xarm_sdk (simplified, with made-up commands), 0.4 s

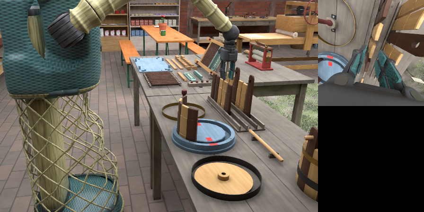R 881 -45 222, -1 -1 -100, 100 8 -1, 34. Base. Camera 329 -1619 666, 10 93 -36, 99 -11 1
arm.set_servo_cartesian([880.7, -44.7, 222.1, -179.6, 0.5, 94.4])
arm.set_gripper_position(257)
base.move(0.0, 0.0, 0.0)

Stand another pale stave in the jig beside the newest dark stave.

arm.set_servo_cartesian([880.7, -44.7, 219.9, -179.6, 0.4, 94.3])
